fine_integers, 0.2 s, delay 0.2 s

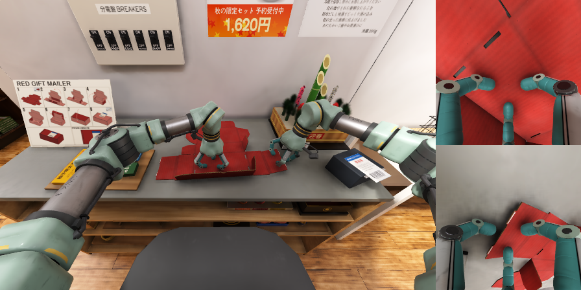R 551 -260 10, -2 29 -96, -7 95 29, 46, tips 0 -31 133, 27 15 133, -27 15 133. L 533 20 3, 0 0 -100, 100 -10 0, 47, tips 0 31 133, 28 -16 133, -27 -16 133. Base. Head 0 42. Camera 107 -2 498, 74 0 -67, 0 -100 0
55099,-26014,1037,1136,-30943,-4655,4558,0,-3096,13286,2673,1536,13250,-2663,1504,13283,53292,2038,272,23219,21107,31,4709,0,3068,13307,2775,-1638,13258,-2750,-1584,13262,0,0,0,-15,7315

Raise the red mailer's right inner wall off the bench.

55097,-24313,2211,1111,-30924,-4705,4571,0,-3065,13273,2684,1515,13288,-2690,1506,13320,53191,2188,-1189,23279,21146,16,6599,0,3211,13476,4243,-2113,13850,-3850,-1984,13862,11,5,1,-13,7315
